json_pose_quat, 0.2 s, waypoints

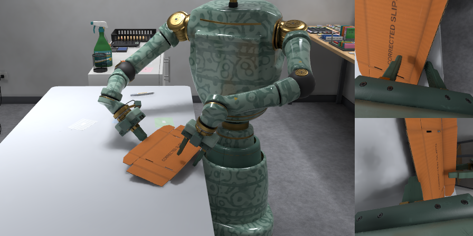R 528 -145 782, -6 70 -71, -5 71 71, 0. L 570 46 787, 4 -44 -90, -7 89 -44, 54. Base. Camera 1640 592 1405, -81 -45 -37, -48 88 0
{"right": {"position": [0.528, -0.145, 0.782], "rotation": [0.019, 0.037, -0.923, -0.382], "gripper": 0.000}, "left": {"position": [0.570, 0.046, 0.787], "rotation": [0.012, -0.037, 0.973, -0.227], "gripper": 0.054}, "base": [0.000, 0.000, 0.000]}

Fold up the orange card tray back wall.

{"right": {"position": [0.528, -0.144, 0.783]}, "left": {"position": [0.568, 0.038, 0.783], "rotation": [0.006, -0.038, 0.988, -0.148], "gripper": 0.067}}
